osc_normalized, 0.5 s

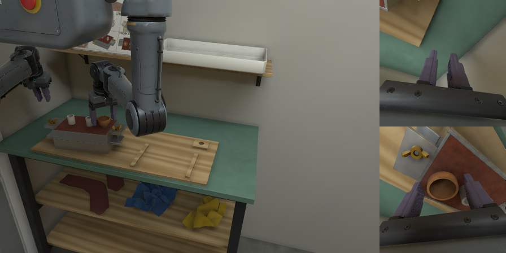R 293 45 131, 9 12 -99, -80 60 0, 72. L 334 348 160, 28 9 -96, -32 95 0, 22. Base. Camera -598 -504 651, 86 19 -47, 24 -97 5

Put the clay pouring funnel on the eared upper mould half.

[-0.115, 0.002, 0.275, 0.000, 0.000, 0.000, -0.54, 0.000, 0.000, 0.000, 0.000, 0.000, 0.000, 0.53, 0.000, 0.000, 0.000]
